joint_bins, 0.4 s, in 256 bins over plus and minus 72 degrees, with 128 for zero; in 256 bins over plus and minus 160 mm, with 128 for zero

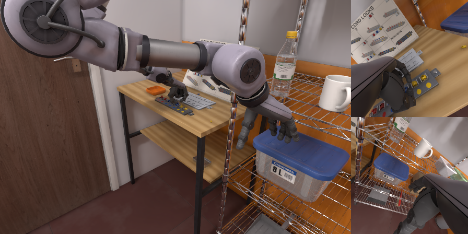R joints -58 0 137 0 -42 0, 167 -271 969, 0 0 -100, 100 0 0, 96, tips 15 -12 123, 26 105 124, 5 106 125, -16 106 122, -40 102 103. L joints -42 -2 105 -21 -28 29, 205 287 841, 0 0 -100, -96 -26 0, 3, tips 16 -34 108, 22 -59 109, 5 -43 74, -11 -40 66, -27 -38 59. Torso joints 638. Base. Camera -213 -615 1273, 36 81 -45, 91 -41 -1

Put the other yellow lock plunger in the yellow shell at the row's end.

128 128 128 128 128 128 255 128 128 128 128 128 128 128 128 128 128 128 128 128 128 128 127 128 132 130 125 126 8 128 128 128 128 128 128 128 128 128 128 128 128 128 128 128 128 128 128 128
